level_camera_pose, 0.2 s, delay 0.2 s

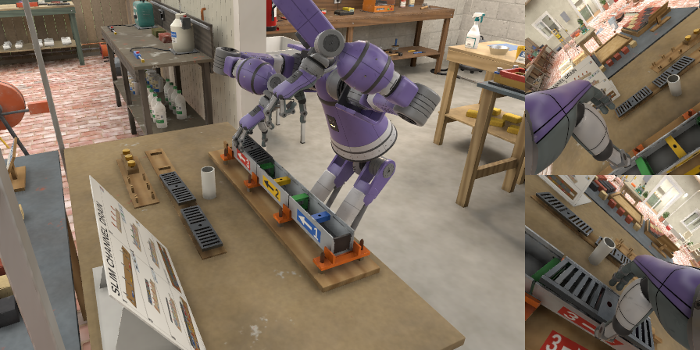R -38 603 1339, -4 100 7, -90 0 -43, 70, tips 15 4 125, 24 89 126, 7 89 125, -10 41 62. L 63 410 1071, 0 100 0, 93 0 35, 78, tips 15 0 124, 24 -93 125, 6 -93 125, -10 -40 66. Base. Camera 728, 0 47 88, 100 0 0
R490651585496600507410500457070t500500500i500500500m500500500r500500500 L516603518500600500593500535078t500500500i500500500m500500500r500500500 B500500500

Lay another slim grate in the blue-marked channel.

R490650585496600507410500457071r500499504 L516603518500600500593500535079r500500499
